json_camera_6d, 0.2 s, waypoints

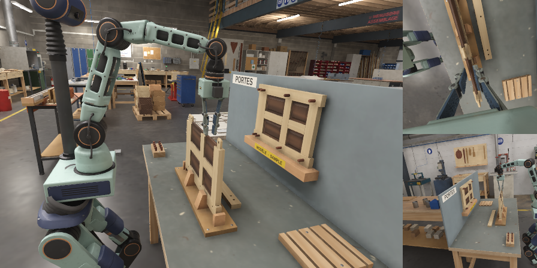R 33 -19 849, -6 93 36, 95 -5 30, 21. Base. Camera 564, 4 -95 -30
{"arm": {"position": [0.033, -0.019, 0.849], "rotation": [-0.295, -0.359, 0.885, 0.954, -0.049, 0.297], "gripper": 0.021}, "base": [0.000, 0.000, 0.000]}

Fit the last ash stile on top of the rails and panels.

{"arm": {"position": [0.090, -0.046, 0.884], "rotation": [-0.363, -0.264, 0.894, 0.931, -0.056, 0.361], "gripper": 0.061}, "base": [0.000, 0.000, 0.000]}
